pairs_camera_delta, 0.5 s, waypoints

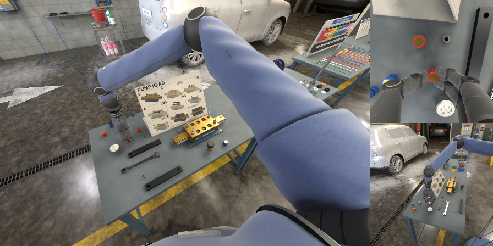R -338 79 835, 0 69 72, 52 62 -59, 14, tips 0 -18 176, 15 19 178, -15 18 178. Base. Head -15 46. Camera 696, 0 -69 -72

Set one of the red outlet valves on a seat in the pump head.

position x=+0 y=-12 z=-12 rotation rx=+0.1 ry=+0.1 rz=-0.1 grip=-14 thumb thumb_x=+0 thumb_y=+13 thumb_z=-5 index index_x=+0 index_y=-11 index_z=-4 middle middle_x=+0 middle_y=-10 middle_z=-4 | base forward=+0 left=+0 turn_left=+0.0
